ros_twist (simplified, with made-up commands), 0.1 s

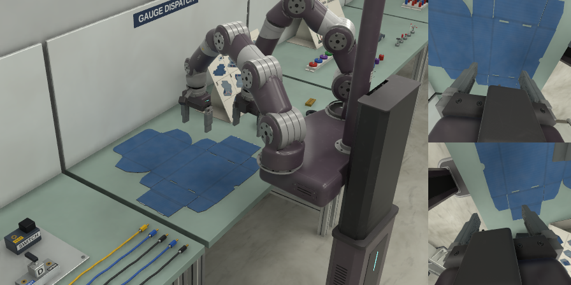R 355 -56 191, 4 -1 -100, 100 0 4, 94. L 513 36 185, -1 -1 -100, -100 -1 1, 94. Base. Camera -626 1326 1174, 54 -66 -53, -77 -64 2

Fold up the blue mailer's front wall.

right_twist: {linear: {x: 0.000, y: 0.000, z: 0.000}, angular: {x: 0.00, y: 0.00, z: 0.00}}
right_gripper: {position: 0.094}
left_twist: {linear: {x: 0.000, y: 0.000, z: 0.000}, angular: {x: 0.00, y: 0.00, z: 0.00}}
left_gripper: {position: 0.094}
cmd_vel: {linear: {x: 0.011, y: 0.122}, angular: {z: 0.11}}
